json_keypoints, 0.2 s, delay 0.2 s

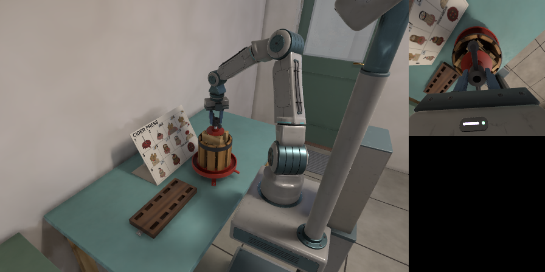R 453 -244 310, 0 0 -100, -75 -66 0, 38. Base. Camera -6 741 894, 40 -75 -53, -88 -48 1
{"arm": {"points": [453.5, -244.1, 430.4, 474.9, -224.7, 310.4, 431.6, -263.0, 310.4]}, "base": [0.0, 0.0, 0.000]}

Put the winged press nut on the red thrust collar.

{"arm": {"points": [454.3, -242.0, 427.3, 479.5, -219.4, 307.0, 427.0, -265.5, 307.6]}}
